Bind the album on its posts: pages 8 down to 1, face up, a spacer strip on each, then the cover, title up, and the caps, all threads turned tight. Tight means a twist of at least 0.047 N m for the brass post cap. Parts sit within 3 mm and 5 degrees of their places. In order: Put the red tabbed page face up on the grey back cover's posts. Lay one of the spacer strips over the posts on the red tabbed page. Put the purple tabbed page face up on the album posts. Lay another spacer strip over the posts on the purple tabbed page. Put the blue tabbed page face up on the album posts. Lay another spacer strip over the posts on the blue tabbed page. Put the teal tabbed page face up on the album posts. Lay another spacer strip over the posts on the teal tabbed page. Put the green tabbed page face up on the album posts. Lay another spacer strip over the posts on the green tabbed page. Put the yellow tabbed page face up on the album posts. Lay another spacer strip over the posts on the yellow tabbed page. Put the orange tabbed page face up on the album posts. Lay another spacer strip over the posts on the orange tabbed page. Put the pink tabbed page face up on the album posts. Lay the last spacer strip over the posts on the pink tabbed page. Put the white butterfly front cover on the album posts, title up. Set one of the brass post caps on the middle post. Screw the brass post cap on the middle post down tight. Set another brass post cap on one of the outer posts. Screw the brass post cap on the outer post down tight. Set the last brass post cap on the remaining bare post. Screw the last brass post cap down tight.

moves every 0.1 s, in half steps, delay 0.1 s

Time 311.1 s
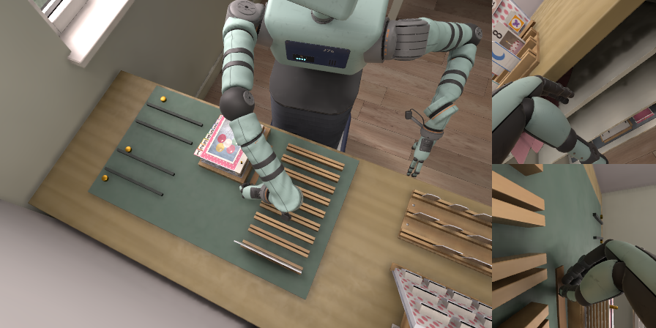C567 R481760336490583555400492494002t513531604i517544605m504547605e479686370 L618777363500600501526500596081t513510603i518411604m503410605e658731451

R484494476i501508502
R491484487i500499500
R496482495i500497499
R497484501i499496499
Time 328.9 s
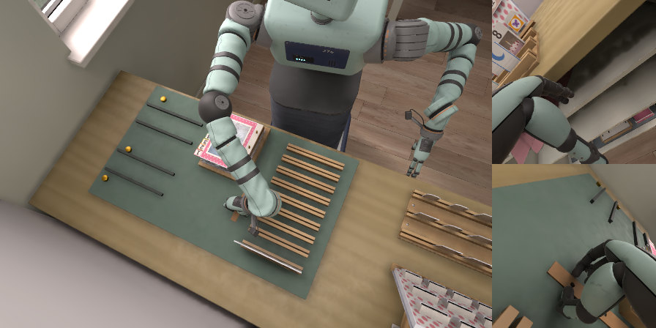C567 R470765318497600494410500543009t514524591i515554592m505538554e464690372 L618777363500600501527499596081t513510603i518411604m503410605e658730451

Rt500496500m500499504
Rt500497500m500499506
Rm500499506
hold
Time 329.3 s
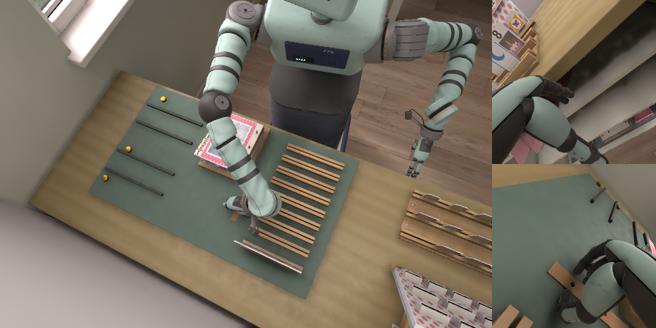C567 R470765318497600494410500543016t514519591i514559592m505536559e464690372 L618777363500600501527499596081t513510603i518411604m503410605e658730451

hold
Rm500500501
R498494503
R498488503
R502476511501500498500
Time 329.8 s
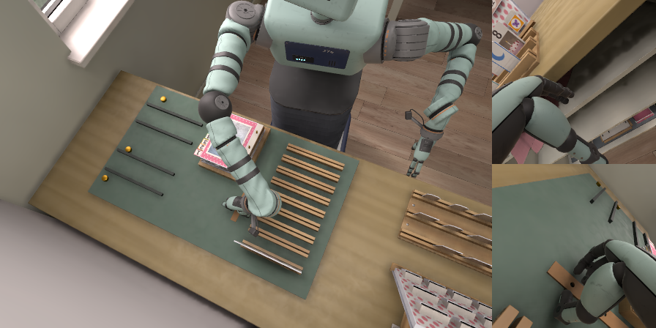C567 R470764318497600494410500543016t514519591i514559592m505536562e463690372 L618777363500600501527499596081t513510603i518411604m503410605e658730451

R510462525507500497500
R517454541512500496500
R524452553516500493500
R522460552515500491500
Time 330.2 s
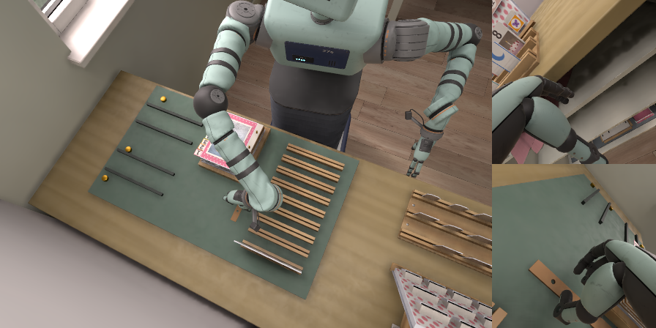C567 R472758323499600498409500542016t514519591i514559592m505536562e461683373 L618777363500600501527499596081t513510603i518411604m503410605e658730451

R516472538511500493500
R509484523509500496500
hold
hold
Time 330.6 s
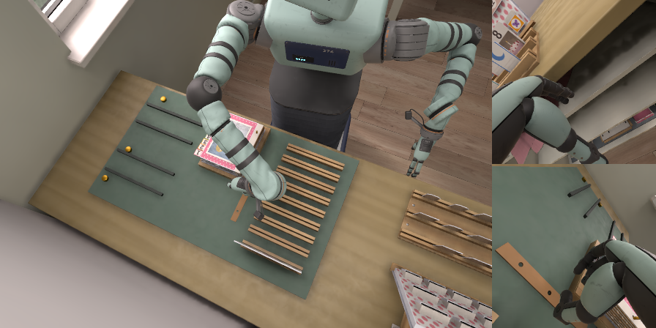C567 R476752332503600507409500542016t514519591i514559592m505536562e459678375 L618777363500600501526499596081t513510603i518411604m503410605e658730451

R498498503
hold
hold
R500504504
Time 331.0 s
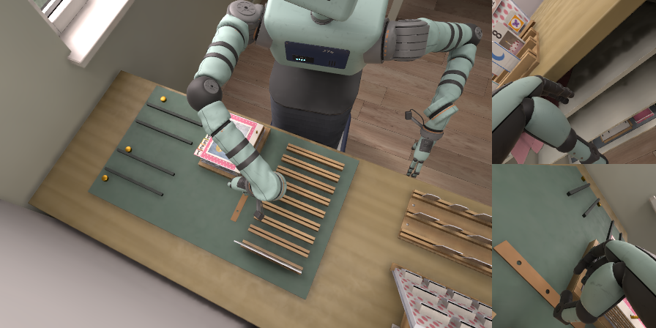C567 R476752332504600508409500542016t514519591i514559592m505536562e459677375 L618777363500600501527499596081t513510603i518411604m503410605e658730451

R500512507
R501524510
R502534511e495534497
R502540511
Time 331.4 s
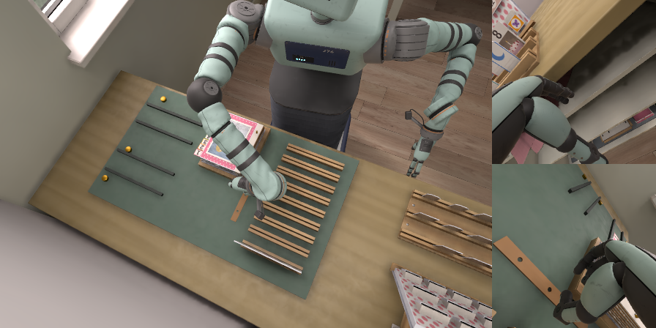C567 R476755333503600508409500542016t514519591i514559592m505536562e459680374 L618777363500600501526499596081t513510603i518411604m503410605e658730451

R502538508
R501530506
R500520504
R498510503
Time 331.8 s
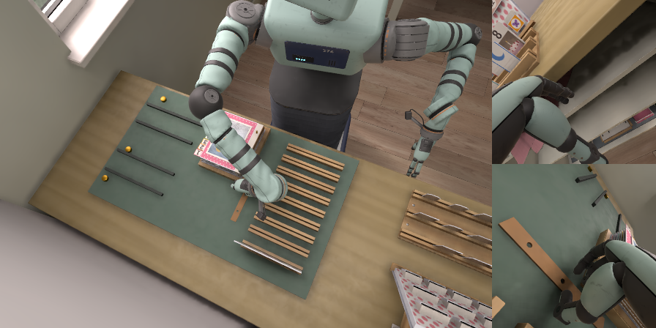C567 R477763334503600508409500542016t514519591i514559592m505536562e458686374 L618777363500600501526499596081t513510603i518411604m503410605e658730451

R499504502
hold
hold
Rt500503500i500498501
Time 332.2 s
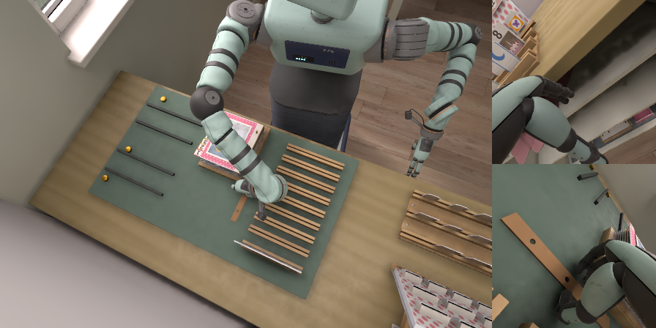C567 R477765334503600508409500542016t514519591i514559591m505536562e458687374 L618777363500600501527499596081t513510603i518411604m503410605e658730451

Rt500505500i500496501
hold
Ri500495501
hold
Rt501501500i501495500
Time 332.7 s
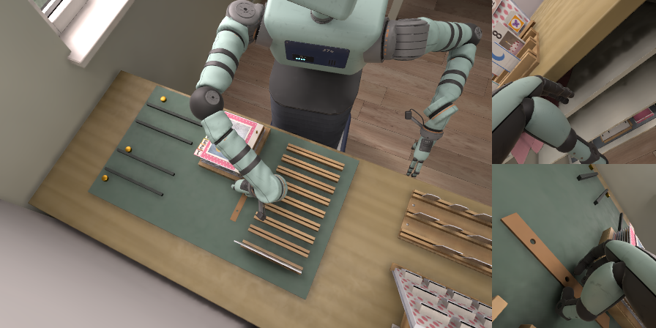C567 R477765335503600508410500543011t514524591i514558591m505536562e458687374 L618777363500600501527499596081t513510603i518411604m503410605e658730451

Rt501502500i501495500
Rt500502500
Rt500501500i501495501
R499500502t499497500
